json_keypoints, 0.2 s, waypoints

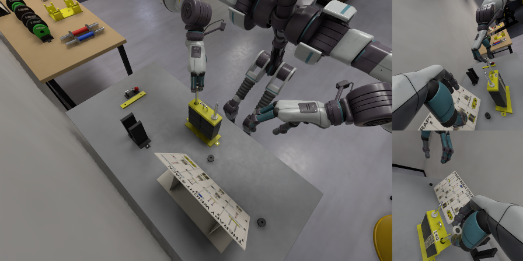R 576 -62 326, 0 0 -100, 77 64 0, 20, tips 21 35 153, 34 75 155, 8 77 154. L 596 266 386, 18 -24 -95, -58 76 -30, 66, tips 22 -15 153, 30 -101 154, 5 -102 155. Base. Camera 983 300 881, -38 -33 -87, -70 72 3
{"right": {"points": [576.6, -61.9, 445.8, 561.0, -75.3, 325.8, 591.9, -49.5, 325.7], "thumb": [21.0, 35.2, 153.1], "index": [34.3, 75.0, 155.2], "middle": [8.4, 76.7, 154.3]}, "left": {"points": [574.6, 295.2, 500.3, 570.9, 298.7, 372.8, 621.1, 233.4, 398.9], "thumb": [21.5, -14.7, 153.1], "index": [29.8, -101.3, 154.2], "middle": [5.4, -101.7, 154.7]}, "base": [0.0, 0.0, 0.000]}

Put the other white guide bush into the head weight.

{"right": {"points": [576.4, -61.9, 431.3, 566.6, -70.3, 311.3, 586.0, -54.2, 311.3], "thumb": [23.8, 49.0, 149.5], "index": [32.3, 65.0, 152.2], "middle": [8.2, 72.0, 152.5]}, "left": {"points": [575.3, 295.7, 499.9, 571.4, 298.4, 372.5, 621.8, 233.4, 398.8], "thumb": [21.8, -14.0, 153.5], "index": [29.8, -101.0, 154.7], "middle": [5.5, -101.0, 154.5]}, "base": [0.7, 0.4, 0.000]}
